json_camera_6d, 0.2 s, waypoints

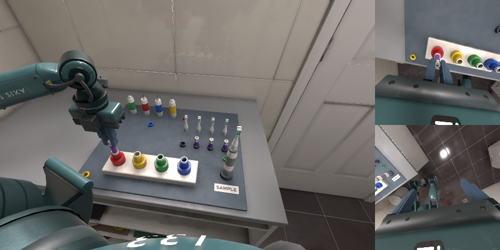R 413 35 176, 0 74 67, 88 32 -36, 110. L -217 44 483, 0 74 67, 99 10 -11, 12. Base. Head 29 42. Camera 484, 0 -74 -67
{"right": {"position": [0.413, 0.035, 0.176], "rotation": [0.480, -0.589, 0.651, 0.877, 0.322, -0.356], "gripper": 0.110}, "left": {"position": [-0.217, 0.044, 0.483], "rotation": [0.148, -0.666, 0.731, 0.989, 0.099, -0.111], "gripper": 0.012}, "base": [0.000, 0.000, 0.000], "head": [0.500, 0.736]}

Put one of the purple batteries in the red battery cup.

{"right": {"position": [0.413, 0.034, 0.176], "rotation": [0.480, -0.589, 0.650, 0.878, 0.322, -0.355], "gripper": 0.110}, "left": {"position": [-0.217, 0.057, 0.496], "rotation": [0.149, -0.666, 0.731, 0.989, 0.099, -0.111], "gripper": 0.000}, "base": [0.000, 0.000, 0.000], "head": [0.498, 0.736]}
